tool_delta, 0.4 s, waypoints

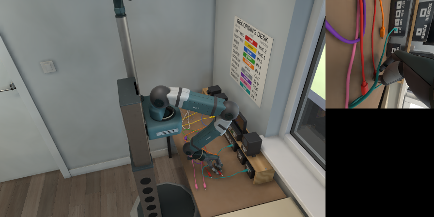R 230 1206 931, 39 70 -60, 84 0 54, 1, tips 15 35 125, 16 57 127, 7 44 66. Base. Camera 1219, -5 60 80, 100 9 0

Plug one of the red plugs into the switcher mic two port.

R503501501495488495499t501509498i501492498m500500500 B500500500
